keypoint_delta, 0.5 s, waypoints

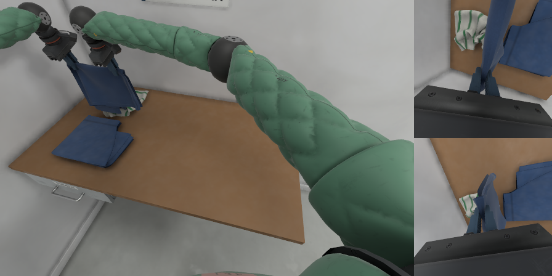R -382 415 742, 6 97 24, -24 25 -94, 10. L -577 416 790, 7 97 25, -24 26 -93, 10. Base. Head -10 48. Camera 1510, 1 75 66, 100 -1 0

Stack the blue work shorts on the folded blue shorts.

R493501502498500498500498506 L492499503501500504499502496
